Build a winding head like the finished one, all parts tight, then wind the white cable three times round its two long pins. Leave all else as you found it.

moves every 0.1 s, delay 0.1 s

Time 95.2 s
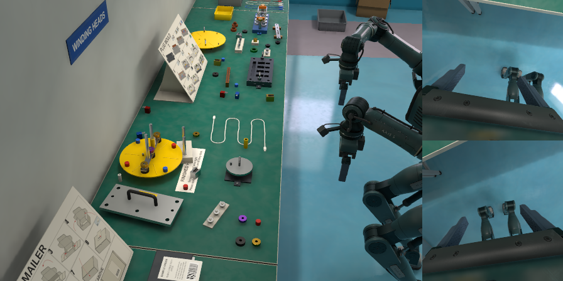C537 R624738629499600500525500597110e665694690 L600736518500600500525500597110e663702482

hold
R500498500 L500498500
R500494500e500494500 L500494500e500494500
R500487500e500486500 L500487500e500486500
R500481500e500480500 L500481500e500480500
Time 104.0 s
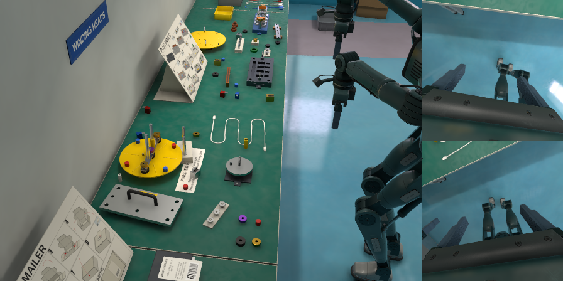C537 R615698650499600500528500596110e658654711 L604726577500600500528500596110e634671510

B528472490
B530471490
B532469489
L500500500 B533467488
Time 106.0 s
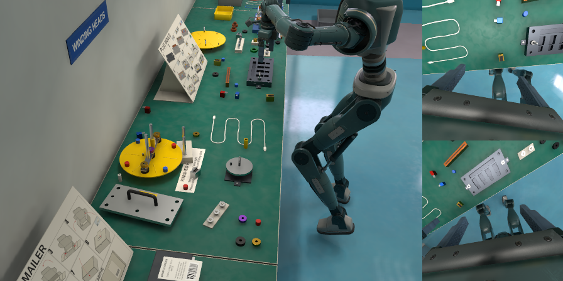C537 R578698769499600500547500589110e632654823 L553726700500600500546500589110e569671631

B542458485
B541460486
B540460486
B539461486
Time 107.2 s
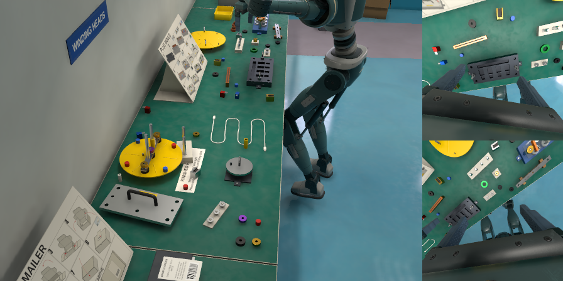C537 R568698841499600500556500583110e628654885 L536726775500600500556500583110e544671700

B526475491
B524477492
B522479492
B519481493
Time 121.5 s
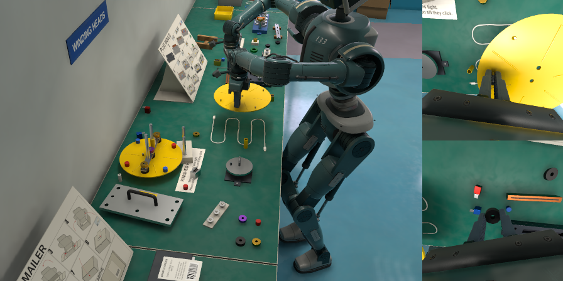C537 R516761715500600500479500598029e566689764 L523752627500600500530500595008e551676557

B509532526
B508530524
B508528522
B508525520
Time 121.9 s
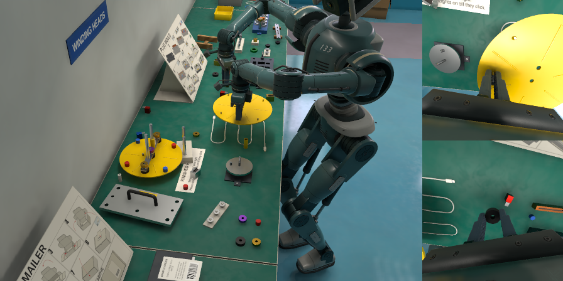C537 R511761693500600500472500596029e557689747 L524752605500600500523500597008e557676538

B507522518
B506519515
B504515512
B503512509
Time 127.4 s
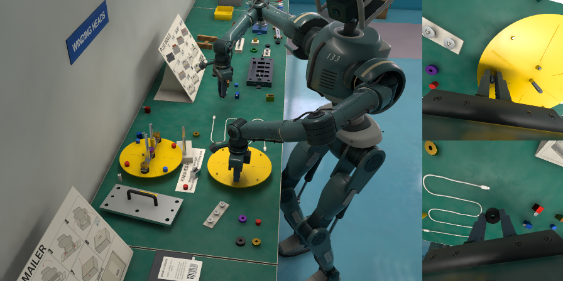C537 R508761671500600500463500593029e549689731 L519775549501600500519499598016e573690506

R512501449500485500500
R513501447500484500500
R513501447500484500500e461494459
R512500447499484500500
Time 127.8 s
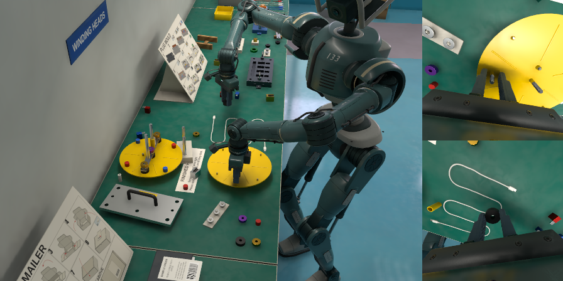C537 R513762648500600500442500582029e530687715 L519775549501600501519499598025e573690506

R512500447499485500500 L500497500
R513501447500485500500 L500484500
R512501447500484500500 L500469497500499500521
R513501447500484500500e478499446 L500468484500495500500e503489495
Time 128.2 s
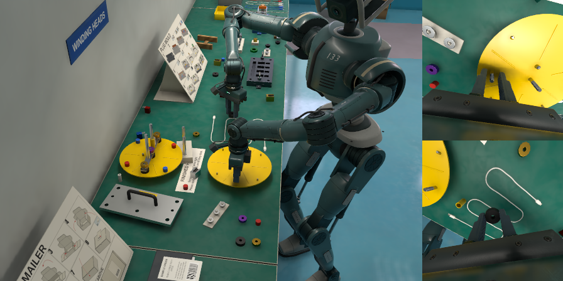C537 R518762628500600500427500569029e519686700 L519773549501600501519499598025e574689506

R512501447499484500500e483499445 L501475468500490500500e516486485
R512501447499484500500 L502487456500485500500
R512500448499485500500 L503495449500483500500
R510500457500488500500 L502500447500482500500
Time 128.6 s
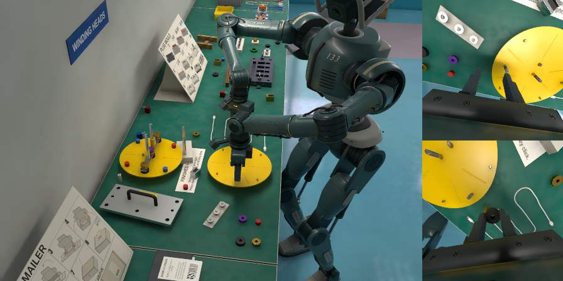C537 R523763603500600500412500547029e511687671 L520762535500600501503499600046e582683498

R507500467500491500500 L502501446500482500500
R504501482500494500500 L502501448499482500500
L502500448499482500500
R500500500499500500500 L502500447499482500500
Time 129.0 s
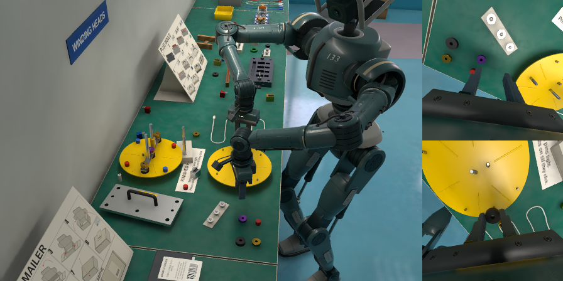C537 R526763591500600501407500537029e511688661 L520763513500600501477499597046e590685492

L502502447499482500500e510503494
L502509451499483500500e504506497
L502517456500485500500e501510499
L501525473500491500500
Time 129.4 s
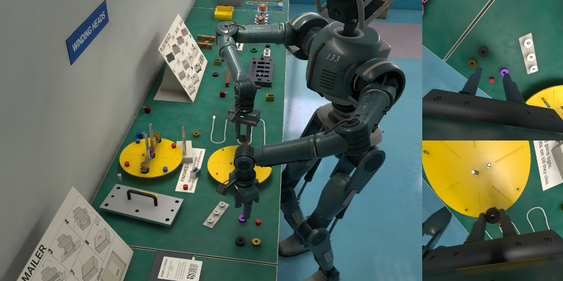C537 R526763591500600500407500537029e511688662 L521764494500600500455500590046e593686491

L500527489
L499519500
hold
hold
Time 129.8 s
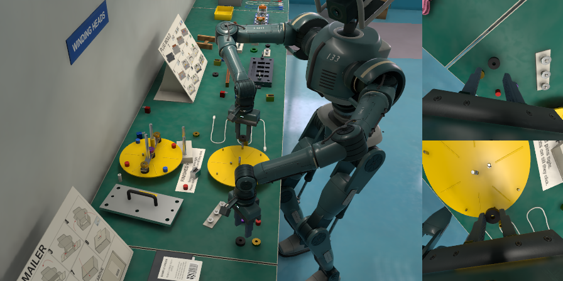C537 R526763591500600500407500537029e511688662 L521774487500600500448500586046e591691491

hold
R501505506 L498514500
R502509511501500501500 L496527499
R501510509 L497533500
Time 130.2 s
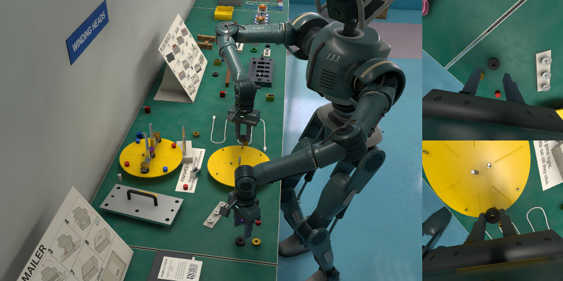C537 R526764593500600500407500537029e511689663 L521777487500600500449500586046e589695493

R499508502 L498527500
R499507498 L500517500
R499506497 L500506500500500501460
R500506499 L500500500500500501460
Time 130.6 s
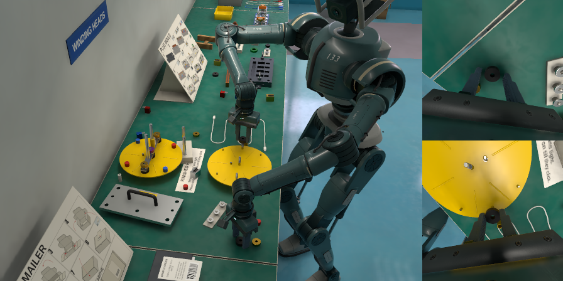C537 R526767594499600501407499537029e511690663 L520787487500600500448500586046e587699495

R500505500 L500499500500500500460
R500504500 L500500500500500500464
hold
hold
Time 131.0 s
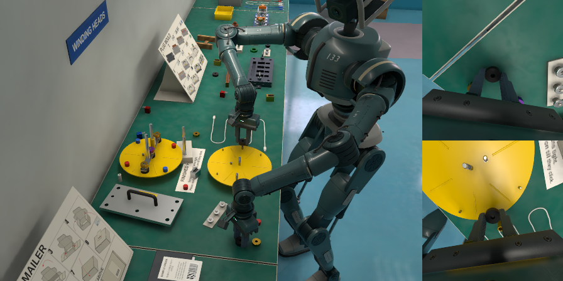C537 R526769594499600501407499537029e511691663 L520787487500600500448499586031e588699495

hold
hold
L500497500
L500483500
L500467501500501500500
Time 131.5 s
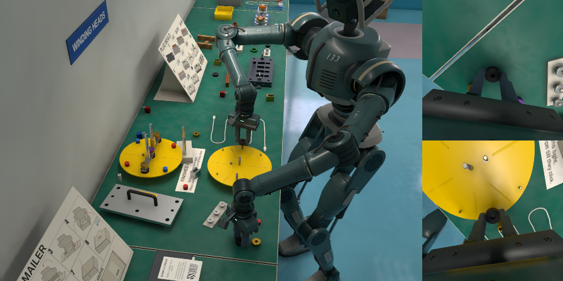C537 R526769594499600501407499537029e511691663 L520786487499600500449499586031e588699494

L498455506500502500500
L497453513500505500500e504472495
L494458526500509499500
L492468538500513499500
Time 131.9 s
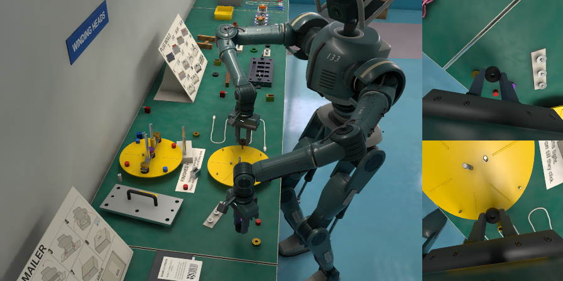C537 R526769594499600501407499537029e511691663 L519768490499600500453500588031e591687492

L490482547500516499500
L488490550500517500500
L488496552500518500500
L488497552501518500500
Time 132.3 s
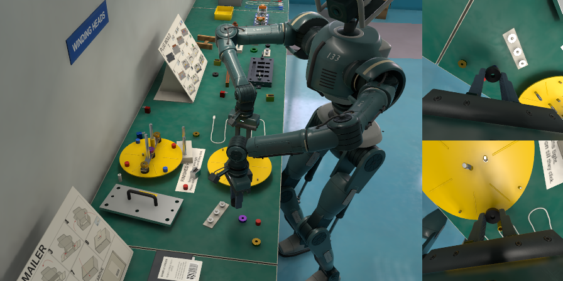C537 R526769594499600501407499537029e511691663 L515760510500600500474500597031e585684496

L490498546501515500500
L492499537500512500500
L495499522500508500500
hold
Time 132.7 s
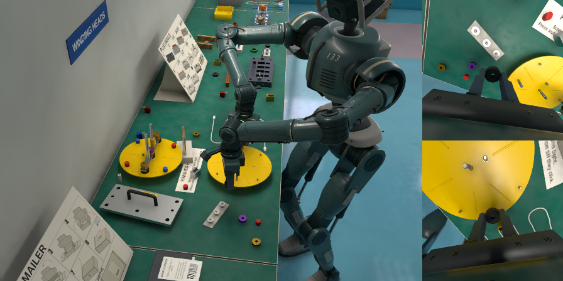C537 R526769594499600501407499537029e511691663 L511760528500600500495500600031e578684501

hold
hold
hold
hold
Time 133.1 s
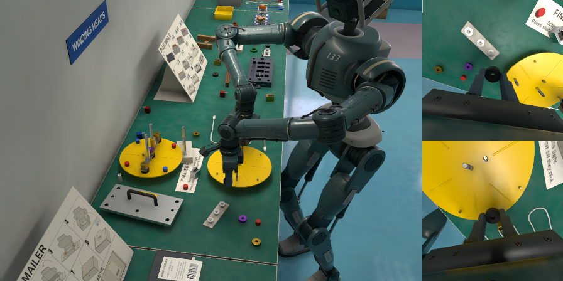C537 R526769594499600501407499537029e511691663 L511760528500600500496500600031e578684501

hold
L499500499
hold
L500500500
hold
R500502500
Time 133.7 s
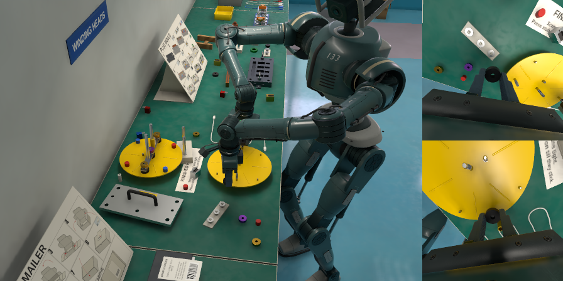C537 R526769594499600501407499537029e511691663 L511760528500600500496500600031e578684501

R500508500
R500515500
R500518500
R500516500500500500516
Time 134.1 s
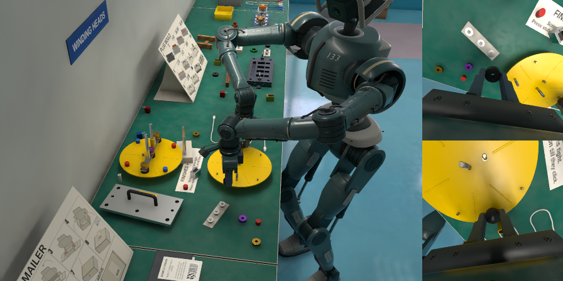C537 R526774594499600501407499537029e511694662 L511760528500600500496500600031e578684501

R500509500
hold
hold
R500497500 L500501502
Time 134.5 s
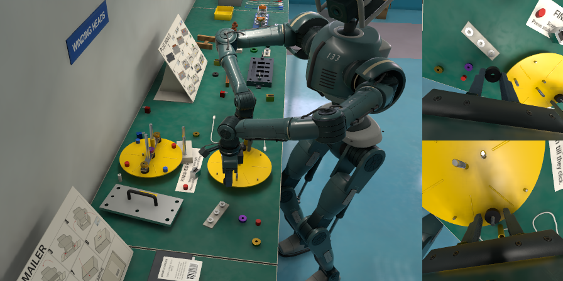C537 R526776594500600501407499537045e511695662 L511760528500600500496500600031e578684501

R500482500 L502502513500505500500e496497504
R500468503500501500500 L505503527500511500500e493496507
R498467517500506500500 L507503537500515500500
R495475534500512500500 L508505540500516500500
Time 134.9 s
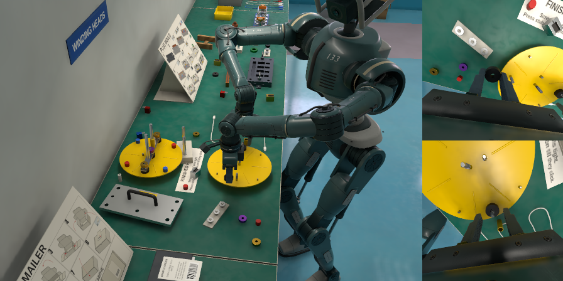C537 R526768595499600500408499538045e511692663 L512760535500600500506500600031e577683503

R493487546500516500500 L507505535500514500500
R492495552500519500500e509494555 L505503527500510500500
R492500555500520500500e515496558 L503501514500506500500
R492501555500520500500e519496556 L501501505
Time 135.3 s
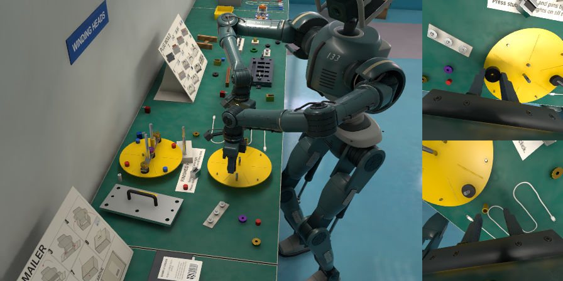C537 R523763617499600500422499562045e515686688 L515762549500600499524501597031e573683507

R492501555500519499500 L500501500501500500500
R491499555500519500500
R492501556501520500500
R491500555501520500500
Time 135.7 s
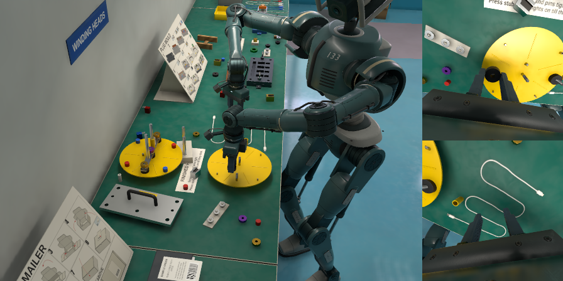C537 R520763637499600500439500579045e523686706 L515762549500600500524500597031e573683507

R491500554500519499500
R491501555500519500500
R491500555500520500500
R491500555501520500500
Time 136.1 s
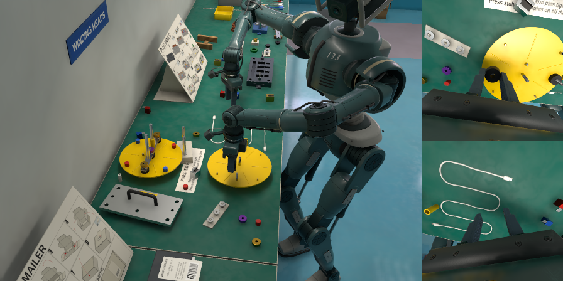C537 R516763660500600500464500593045e541688725 L515762549500600500524500597031e573683507

R491500554501519500500e545508524
R491500554500519500500e543508519
R491500554500519500500e540507515
R491500555500519500500e535505511
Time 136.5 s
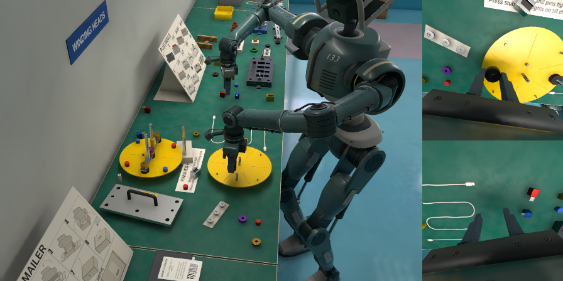C537 R512763686500600500495500600045e564691738 L515762549500600500524500597031e573684507

R491500555501520500500e530507508
R491500555501520500500e525503506
R491500554500519500500e521503504
R491500554500519500500e517503503
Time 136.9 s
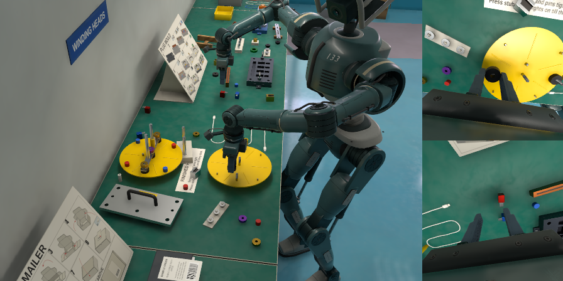C537 R509763709500600500523500597045e575693741 L515762549500600500524500597031e573683507

R491500554501520500500
R491500555501520500500
R491500555500519501500
R491500555500519501500e500501500
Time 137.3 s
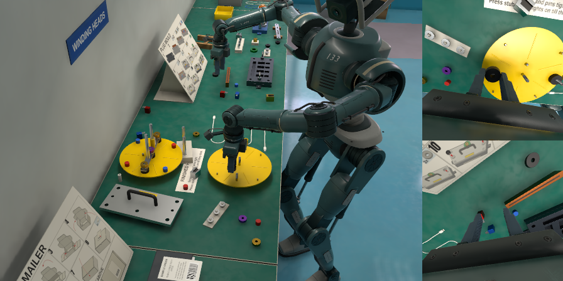C537 R506763729500600500547500588045e578693741 L515762549500600500524500597031e573684507

R490500555501520500500e493501499
R490501554501519500500e487501498
R491508552501518500500e482498497
R492516547500517500500e478498495
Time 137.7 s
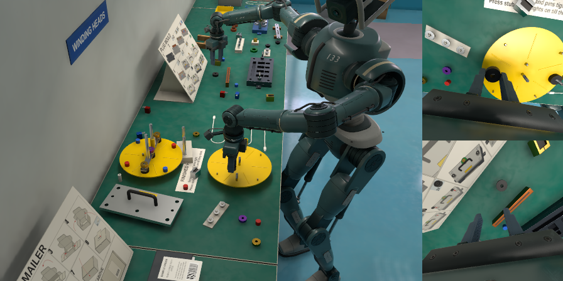C537 R502764755500600500572500570045e574693740 L515762549500600500524500597031e573684507

R494525531501511500500
R497528513501505501500
R500519502
R500507500
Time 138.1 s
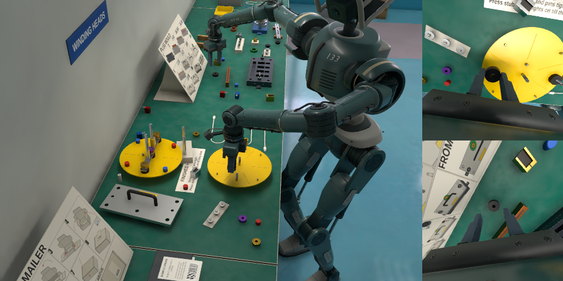C537 R501773763500600500579500562045e567693739 L515762549500600500524500597031e573684507

hold
hold
hold
R502515499 L506502500
R504529499 L511505500
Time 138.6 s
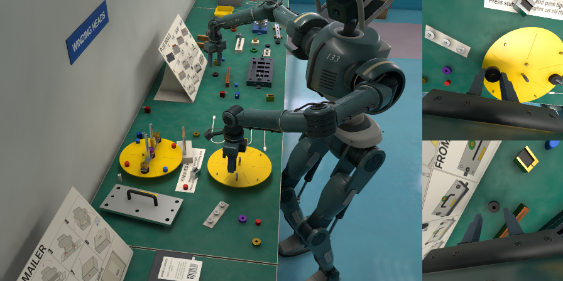C537 R501776763500600500579500562045e566692739 L516762549500600500524500597031e573684506

R503534499 L514507500
R501528500 L513507500
R500517500 L507506499
R500506500500500500460 L501506500
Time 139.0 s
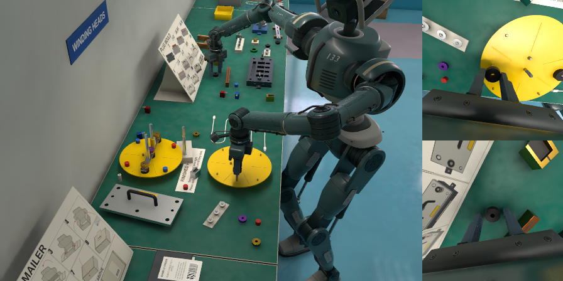C537 R502787762500600500578500562045e560692736 L520765549500600500524500597031e576684504

R500500500500500500460 L498506500
R500499500500500500460 L498507500
R500500500 L499506500
R500500500 L500505500
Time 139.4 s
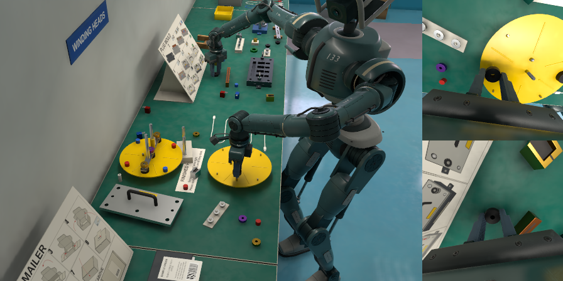C537 R502788762500600500578500562029e560692736 L520768549500600500524500597031e575686504

L500503500
hold
hold
R500497500
R500483499e510497505
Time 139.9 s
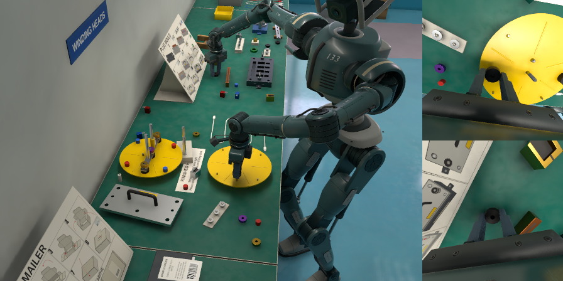C537 R502788762500600500578500562029e560692736 L520769549500600500524500597031e575686505

R500467498
R501456492500498500500
R502452485500496499500
R503459472500493499500
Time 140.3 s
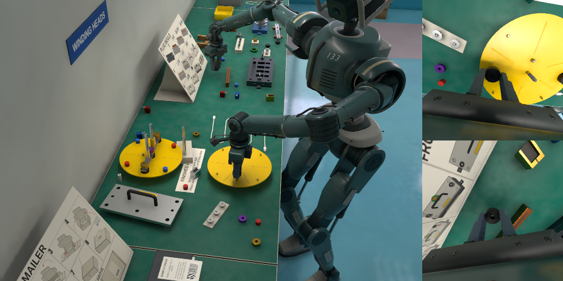C537 R502773760500600501577500563029e570691740 L520769549500600500524500597031e575686505

R504470459500491499500e519494505
R505484450500490500500
R505493445499489499500
R505498445499488499500
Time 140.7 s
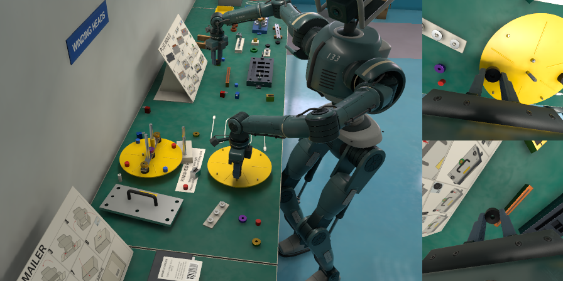C537 R504762743500600501569499572029e576689741 L520769549500600500524500597031e575686505

R505500444499488500500
R505500444499488500500
R505500444499488500500e490501497
R505500446500489499500e486503497
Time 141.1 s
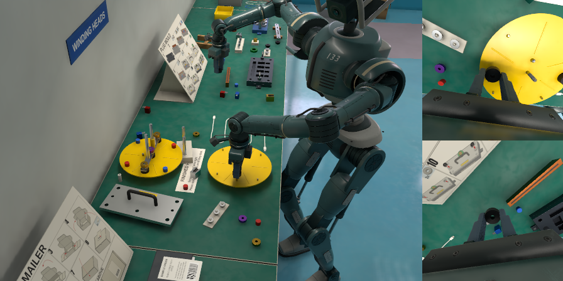C537 R505762720500600501555500583029e574689741 L520769549500600500524500597031e575686505

R506500446500489500500e483503496
R505499445499489500500
R505499446499488500500
R505499446500488499500
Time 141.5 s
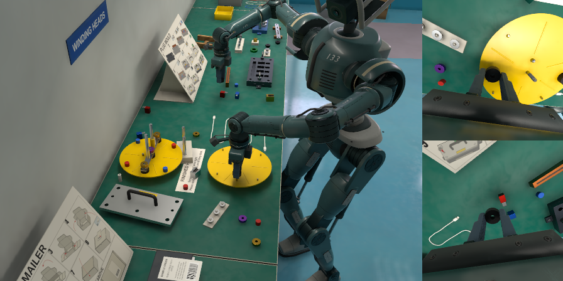C537 R507762700500600501543500590029e568689739 L520769549500600500524500597031e575686505

R505500447500489499500
R505500446500489500500
R505499446499489500500
R505499446499488500500e459500477
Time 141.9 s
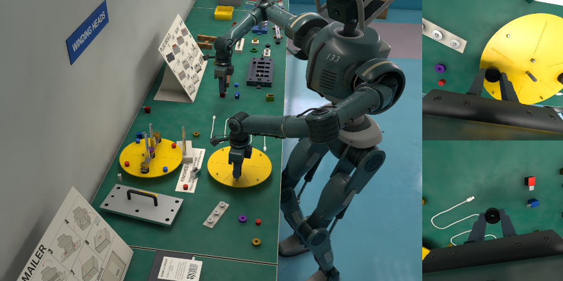C537 R509762677500600501527499596029e554690734 L520769549500600500524500597031e575686505

R505500445500488500500
R504499446500489500500
R505500446500489500500
R505499446500488500500
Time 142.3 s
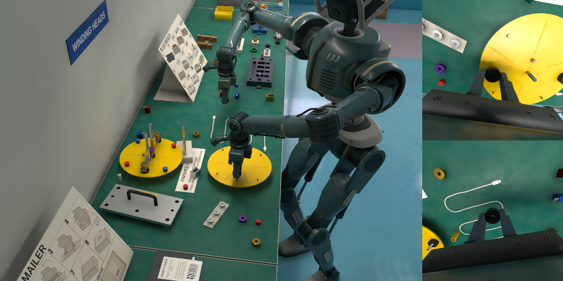C537 R511762652500600501509499600029e533691718 L520769549500600500524500597031e575686505

R504499446499488500500
R504499446499489500500e469502455
R505500447499489500500e472500451
R505499452500490500500
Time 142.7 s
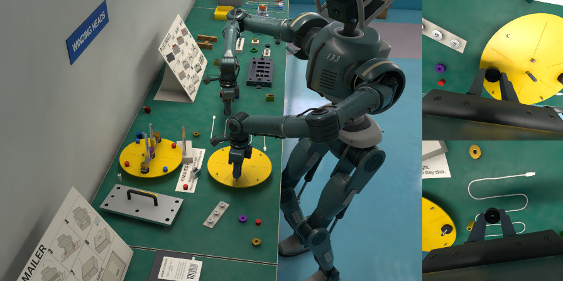C537 R513761629500600500492500600029e519692699 L520769549500600500524500597031e575686505

R504499461500492500500
R502500477499495500500
hold
hold
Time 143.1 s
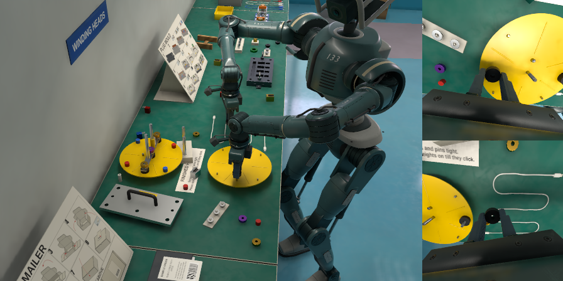C537 R514761615500600500482500598029e515692689 L520769548500600500524500597031e575686505

hold
L500508500
L500516500
L500519500
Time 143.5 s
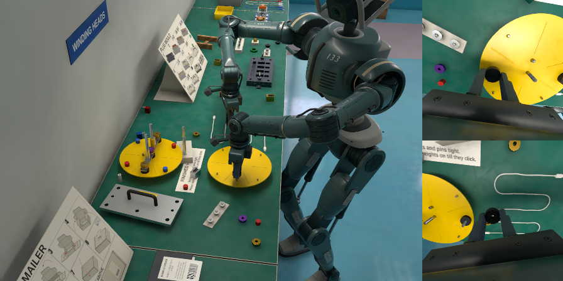C537 R514761615500600500482500598029e515692689 L520771549500600500524500597031e574688505

L500516500500500500514
L500509500
hold
hold
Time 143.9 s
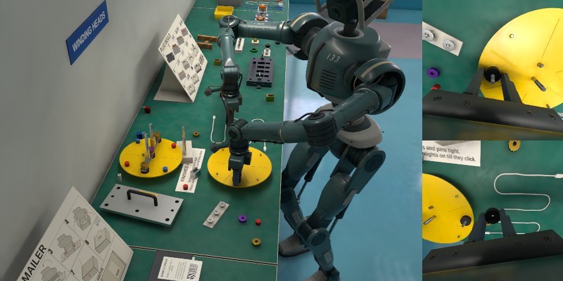C537 R514761615500600500482500598029e515692689 L520776549500600500524500597045e574691506

L500497500
L500484500
R500500497 L500470498500498500491e504481496
R502500484500499500500 L502466486500489500500
